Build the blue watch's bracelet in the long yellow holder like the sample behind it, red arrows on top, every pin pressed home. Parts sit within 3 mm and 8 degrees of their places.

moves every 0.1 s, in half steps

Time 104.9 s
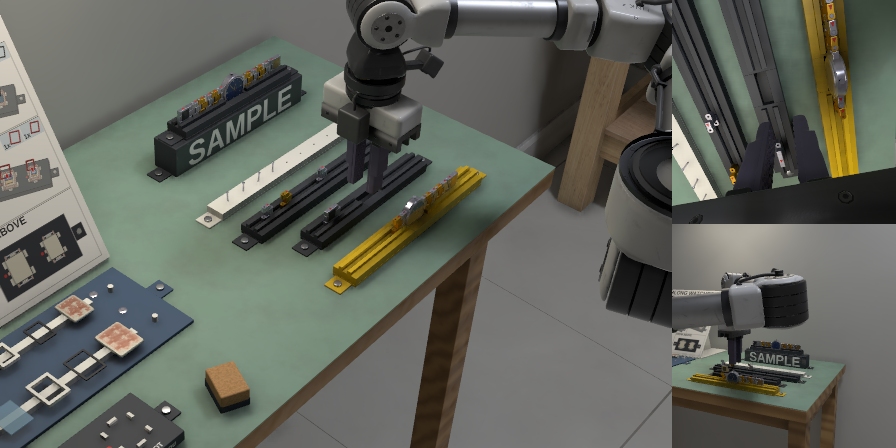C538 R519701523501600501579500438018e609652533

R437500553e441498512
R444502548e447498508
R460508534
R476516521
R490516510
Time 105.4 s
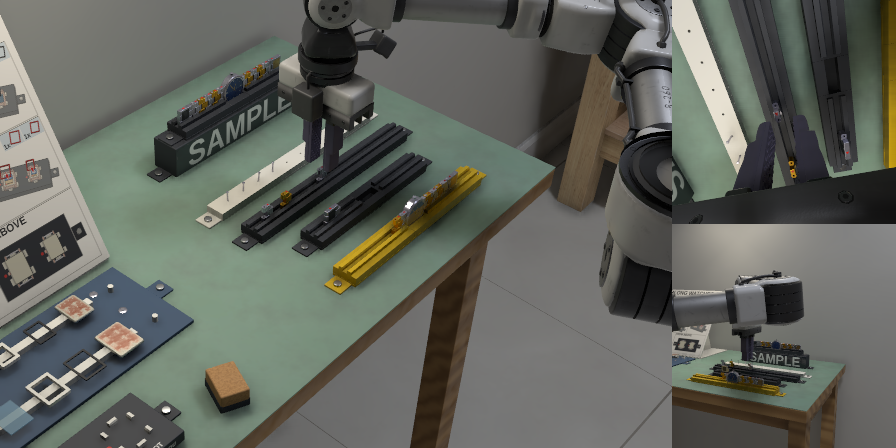C538 R507703533501600501579500438018e598652535

hold
hold
hold
R500512500
R500522500
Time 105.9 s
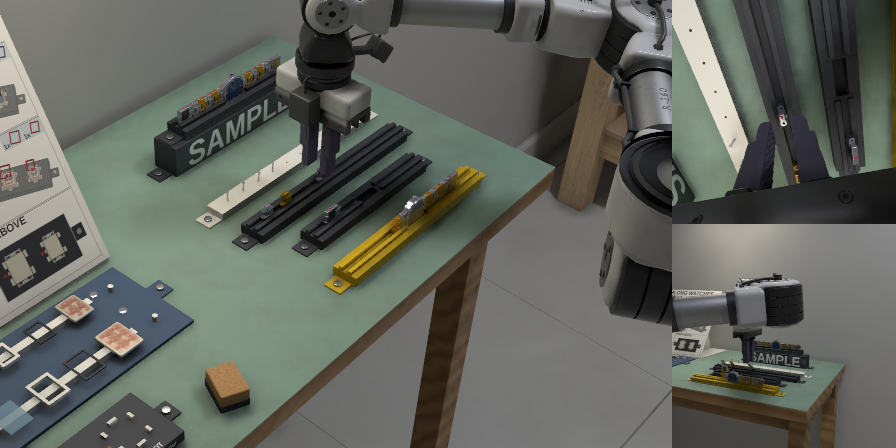C538 R507705534500600501579500438018e597653535

R500526500
R500520500
R500512500
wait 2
R500500500500500500482
hold
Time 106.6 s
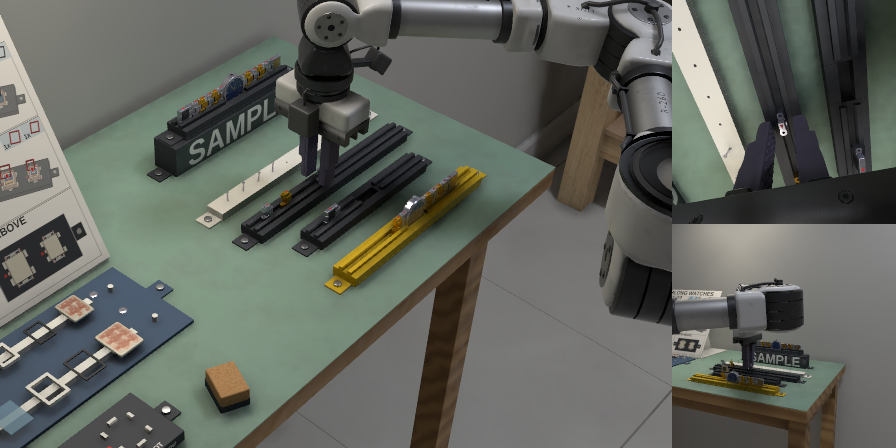C538 R507709534500600501579500438018e597655536

hold
hold
hold
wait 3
R500484500
R502470498
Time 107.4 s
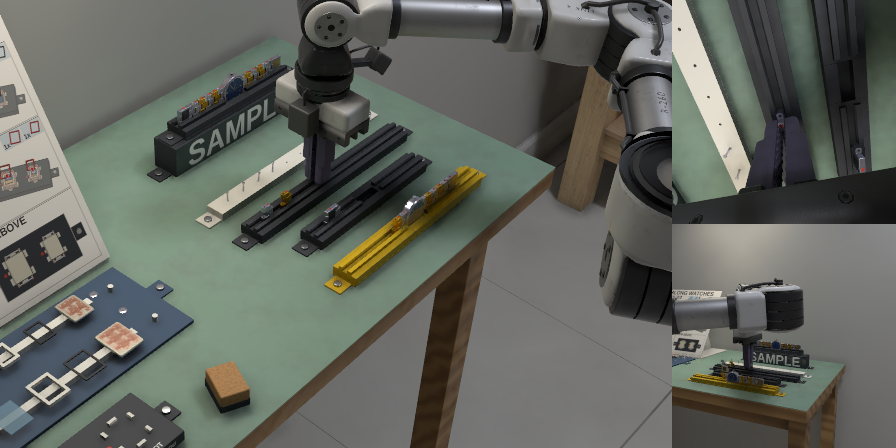C538 R507708534500600501579500438005e597655536

R508464488
R519470474e520482496
R534480455e531484494
R549488436e543488492
R556496424e549494490
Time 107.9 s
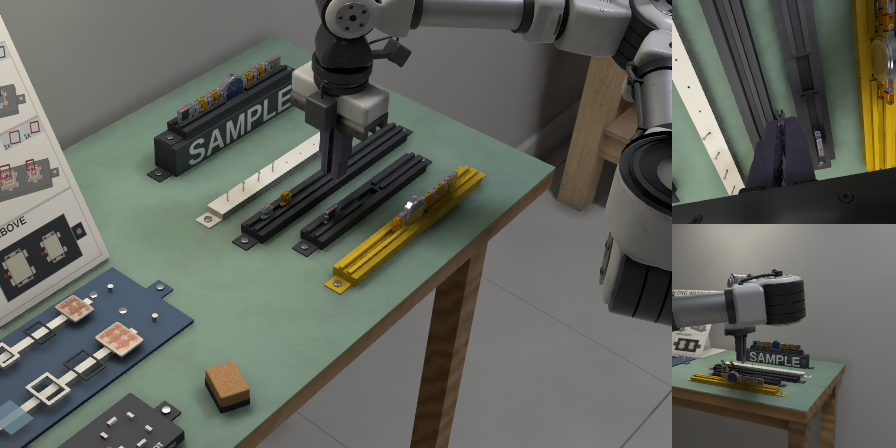C538 R513701525500600502579501438005e603651534

R560498421e547494489
R556502424e543498490
R548504434e535502491
R535514450e521506494
R521520469e512510498
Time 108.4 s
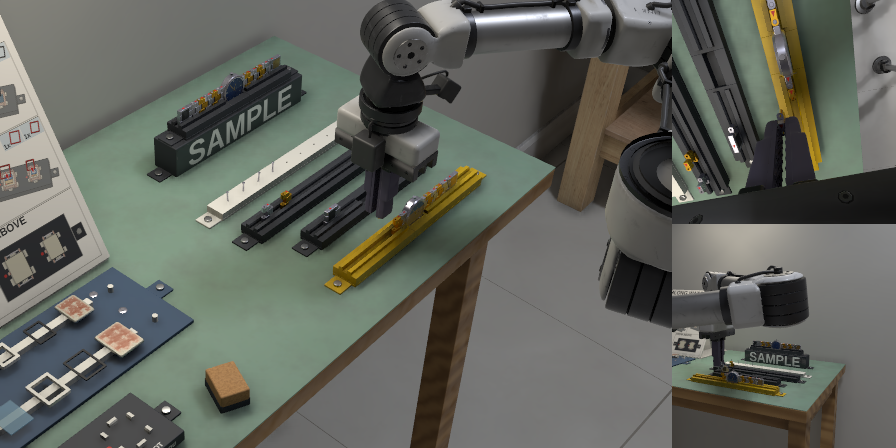C538 R526702508501600502579501438005e613651532

R509516486e510508500
hold
hold
R500500500
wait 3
R500514500
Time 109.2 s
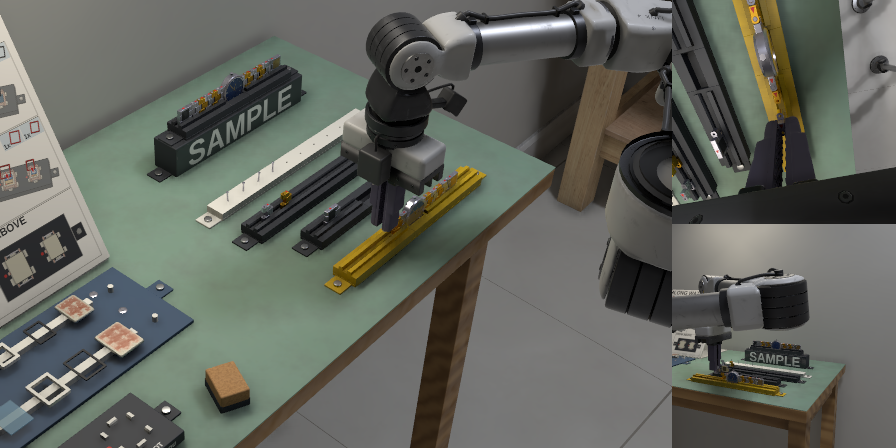C538 R527704506501600501579500438005e614652532

R500528500
R500528500
R500516500
R503506504
R508502509
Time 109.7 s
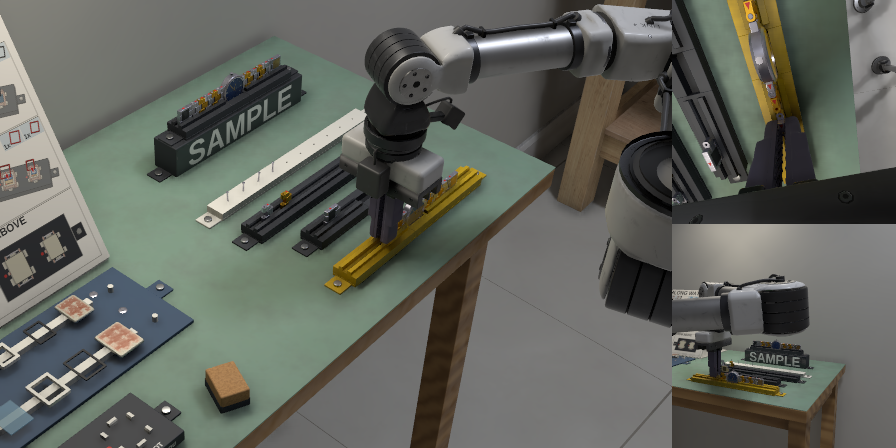C538 R527709507501600501579500438005e614654532

R509502513
R508500511
R505500507
hold
hold
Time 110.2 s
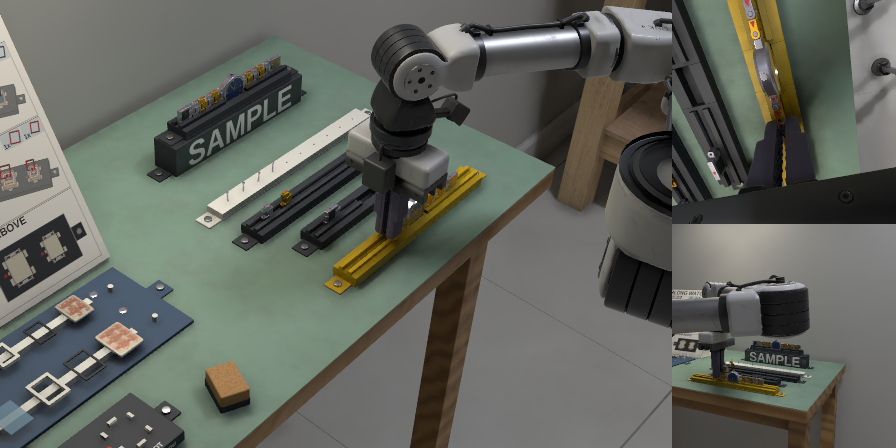C538 R529709509501600501579500438005e616655531

hold
R500500500500500500510
R500500500500500500509
hold
hold
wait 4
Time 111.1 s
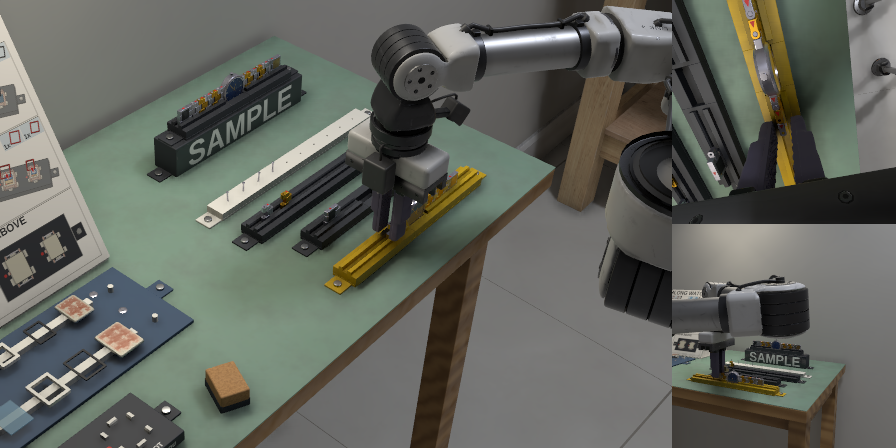C538 R529709509501600501579500438014e616655531

R500482500
R498466502
R488466511e488476500
R474482521
R450492538
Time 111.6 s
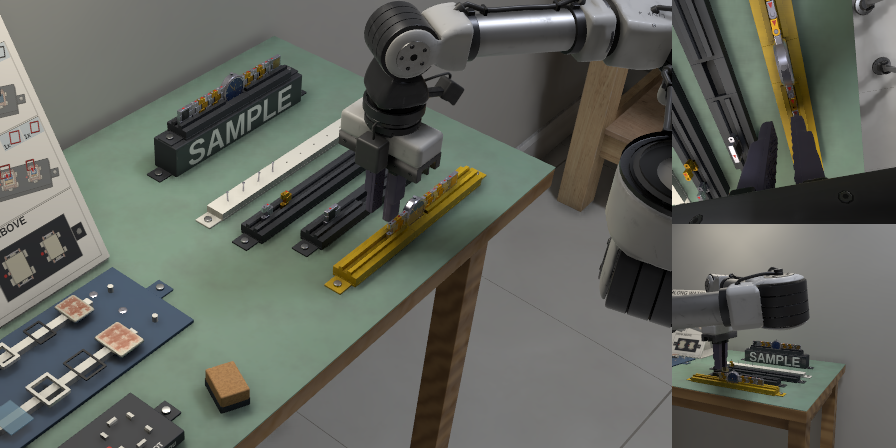C538 R525703511501600501579500438014e614651532

R433498554
R421500564e432498515
R416500569e429498514
R414500570e425498511
R416500569e420502507
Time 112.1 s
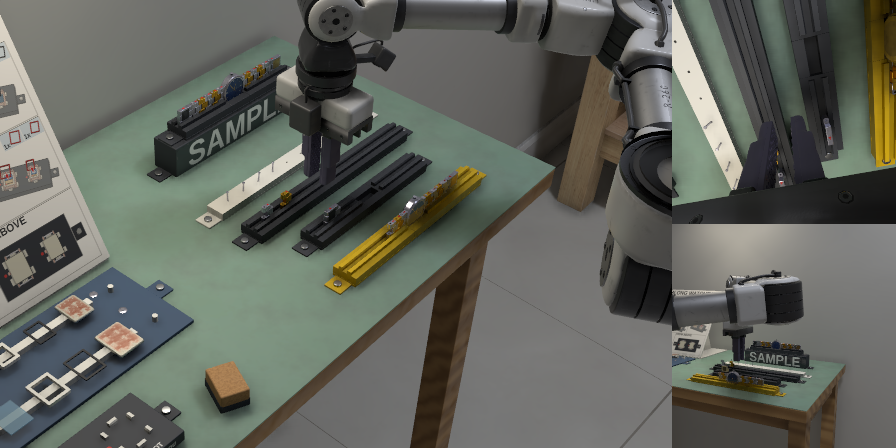C538 R505703528501600501579500438014e597652535

R421504564e425504504
R432508558e437506502
R451518542e453510501
R469522527e469510500
R484516511
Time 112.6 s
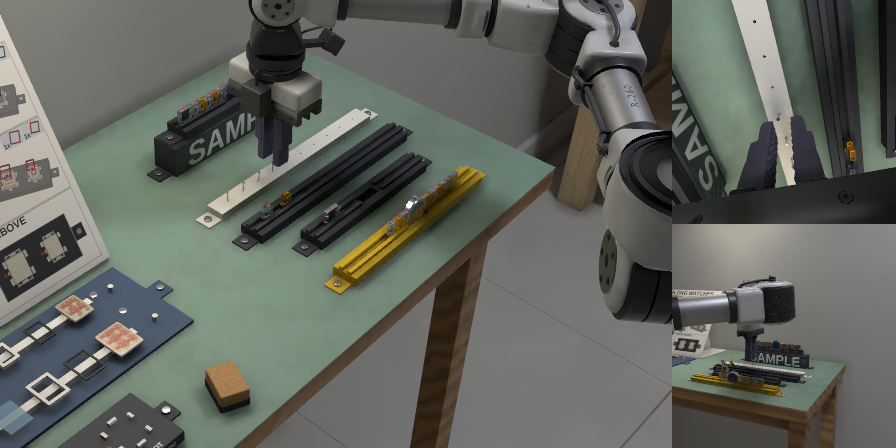C538 R492706538501600501579500438014e583653536

hold
hold
hold
R502510500
R502518500
